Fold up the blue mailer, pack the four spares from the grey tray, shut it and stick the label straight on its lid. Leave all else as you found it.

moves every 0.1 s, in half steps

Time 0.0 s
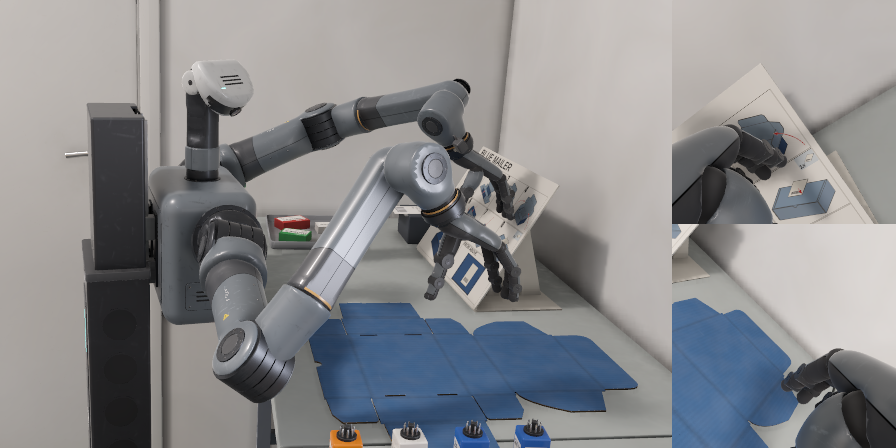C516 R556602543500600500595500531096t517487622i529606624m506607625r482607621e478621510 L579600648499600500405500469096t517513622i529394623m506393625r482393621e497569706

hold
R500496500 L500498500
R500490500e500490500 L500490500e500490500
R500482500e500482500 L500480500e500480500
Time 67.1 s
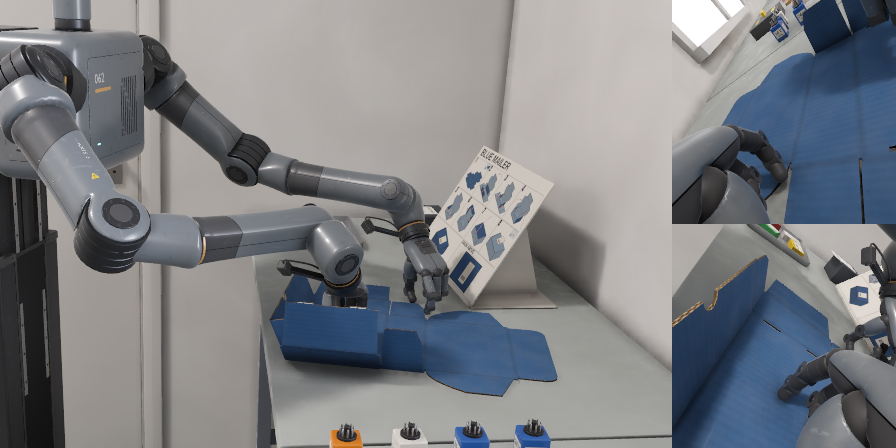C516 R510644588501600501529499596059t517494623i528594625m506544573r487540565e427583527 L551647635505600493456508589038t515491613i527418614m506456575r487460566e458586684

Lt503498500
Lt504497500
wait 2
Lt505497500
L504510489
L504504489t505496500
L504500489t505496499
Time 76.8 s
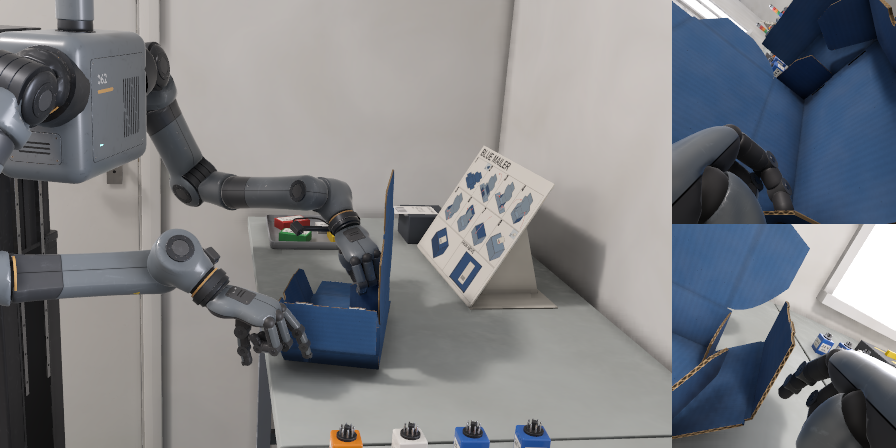C516 R483637546530595507590474465058t517496624i528597625m506544575r487540566e361596525 L521638624530595487468522592000t513470608i524456605m506455563r486457556e427603700

R501514502
hold
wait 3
R502500499
R503500498
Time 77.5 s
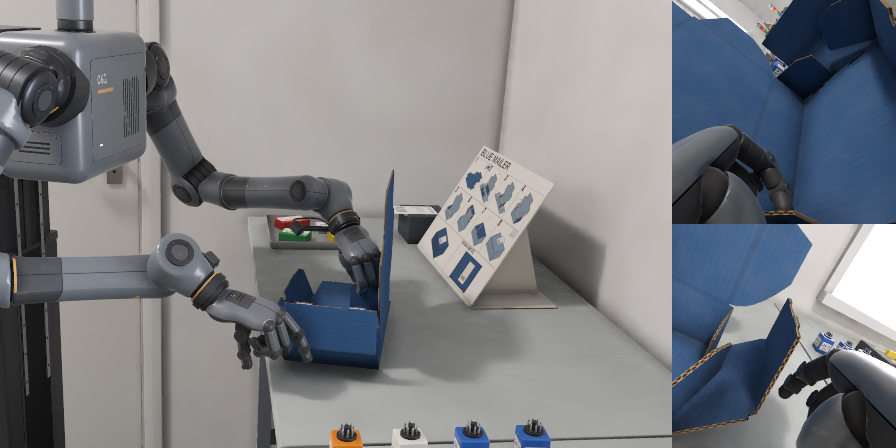C516 R484638546530595507590474465058t517496624i528597625m506544575r487540566e360597526 L521638624530595487468522592000t513470608i524456605m506455563r486457556e427603700

hold
hold
hold
R503488525499504488500
R506476548497508480500e486528558
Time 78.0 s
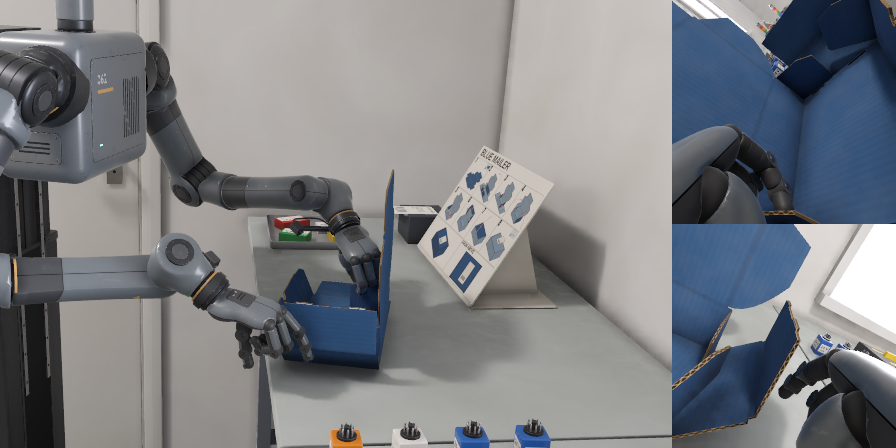C516 R484636547533594506589471464058t517496624i528597625m506544575r487540566e360598529 L521638624530595488468522592000t513470608i524456605m506455563r486457556e427603700

R507470560496510481500e491528559
R507470560497508485500
R508474558
R508478558500500497500
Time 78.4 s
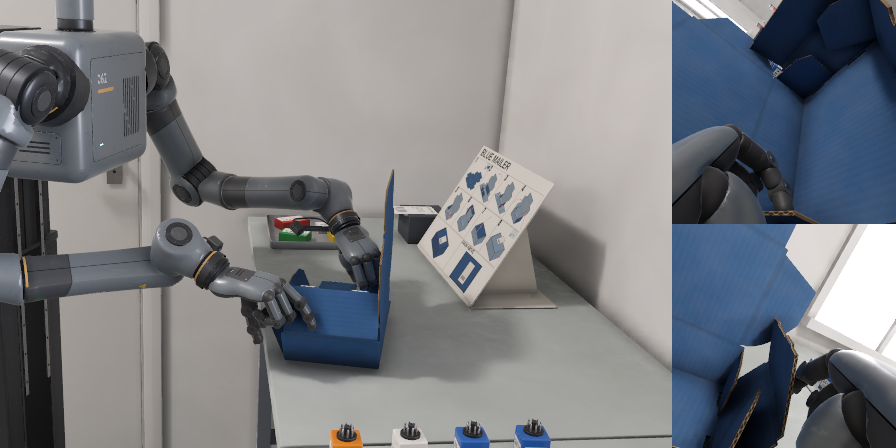C516 R486630560543590502583461460058t517496624i528597625m506544575r487540566e360604540 L521638624530595487468522592000t513470608i524456605m506455563r486457556e427602700

R510484557
R509490553
R505496534
hold
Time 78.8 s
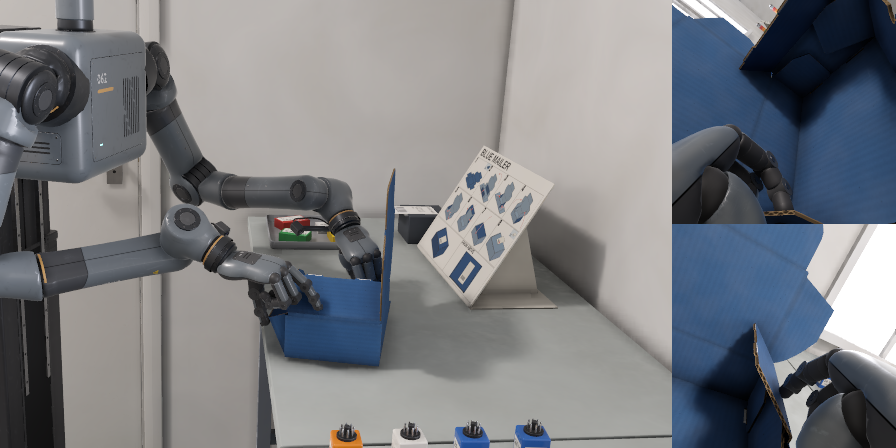C516 R487627570544590501583460460059t517496624i528598625m506544575r487540566e363606546 L522638624530595487468522592000t514470608i524457605m506455563r486457556e427602700

Ri500499501
hold
hold
Rt501504500i500499500
